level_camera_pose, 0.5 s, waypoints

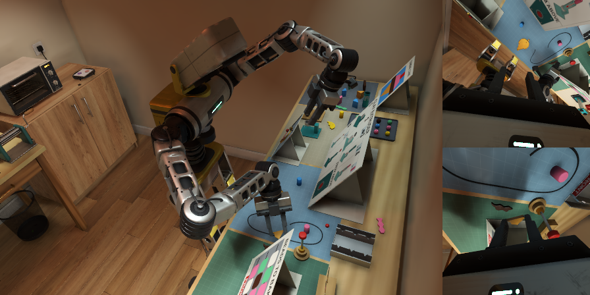R 75 901 641, 10 91 -40, 100 -9 4, 35. L 210 618 862, -36 93 11, 5 14 -99, 42. Base. Camera 982, -8 64 77, 99 12 0
R519725410510591460600491504035 L553654466464593511505514401042 B500500500

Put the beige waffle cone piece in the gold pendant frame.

R525713429529596498595471495031 L555663478434574490542526413042
